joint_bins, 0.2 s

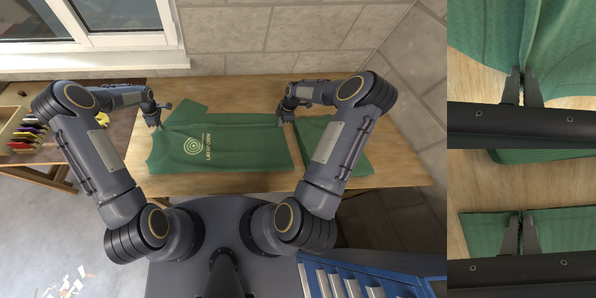R joints 17 52 5 75 -30 52 -86, 563 -327 776, 0 0 -100, -100 0 0, 4. L joints 17 53 8 75 -33 53 -81, 566 305 776, 0 0 -100, -100 0 0, 5. Torso joints 473. Base. Head -2 61. Camera 39 -3 1469, 48 -2 -88, -4 -100 0

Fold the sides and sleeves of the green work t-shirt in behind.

128 123 129 130 129 132 127 0 127 124 129 129 130 134 127 0 128 128 128 128 128 128
